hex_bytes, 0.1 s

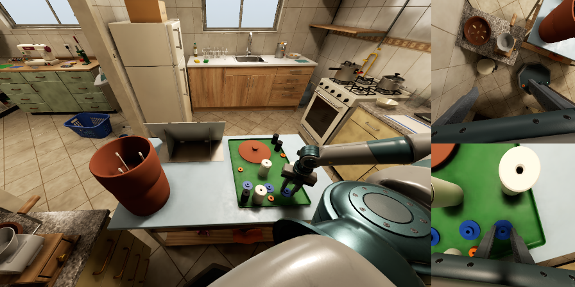R 360 668 364, 0 100 0, 91 0 -42, 36. L -575 189 -60, 0 100 0, 86 0 51, 128. Base. Head -31 43. Camera 690, 0 68 73, 100 0 0

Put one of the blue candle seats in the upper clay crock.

800800800800800800FF4800800800800800800000800800800800800
